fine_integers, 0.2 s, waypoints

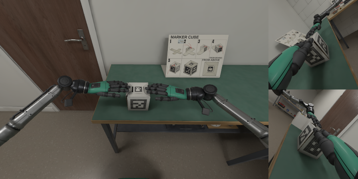R 495 -136 846, 14 54 -83, 19 81 56, 30, tips 55 104 74, 27 144 97, 4 154 101, -18 145 97, -40 123 85. L 496 110 865, 9 -43 -90, -19 88 -44, 29, tips 56 -104 74, 27 -143 98, 4 -152 102, -18 -145 97, -40 -123 85. Base. Head 0 34. Camera 161 0 1259, 72 0 -69, 0 -100 0
49472,-13575,84614,3431,29157,8831,2983,5523,10367,7437,2690,14351,9660,442,15350,10148,-1754,14488,9731,-3968,12281,8505,49632,11050,86501,-3240,30039,-7012,2872,5598,-10395,7402,2660,-14305,9779,404,-15229,10244,-1763,-14470,9732,-3993,-12301,8519,0,0,0,13,5921

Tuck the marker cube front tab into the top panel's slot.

49375,-13662,83359,3422,29499,8101,1487,5528,10367,7508,2574,12569,11172,442,15149,10450,-1671,13978,10319,-3981,12262,8512,49805,10925,86404,-3232,30076,-6942,2801,5592,-10379,7424,2663,-14529,9550,512,-14929,10545,-1765,-14472,9731,-3971,-12241,8578,-1,1,-1,29,5924
